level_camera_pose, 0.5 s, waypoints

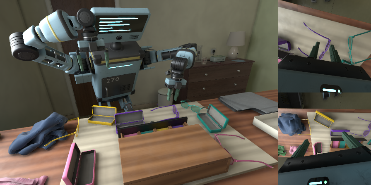R -219 142 674, 0 100 0, 90 0 44, 110. L 181 371 759, -15 99 -2, 96 15 21, 34. Base. Camera 1277, -2 39 92, 100 5 0
R445535419500600500590500544110 L545593440485599498596515521034 B500500500

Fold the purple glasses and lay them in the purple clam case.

R445536418 L549597434484599500598516510034
